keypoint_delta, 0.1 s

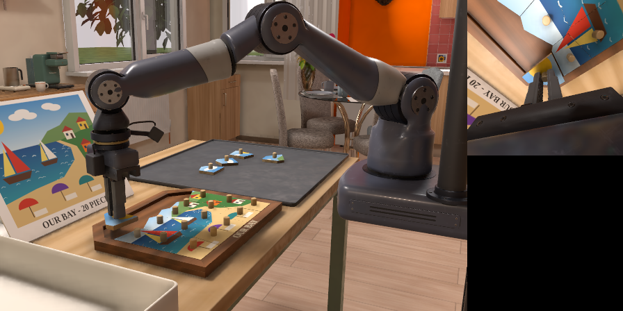R -218 315 836, 1 100 0, 67 -1 -74, 11. Base. Camera 376, 0 24 97, 100 0 0

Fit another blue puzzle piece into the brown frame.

R499511499506499491492500507 B500500500
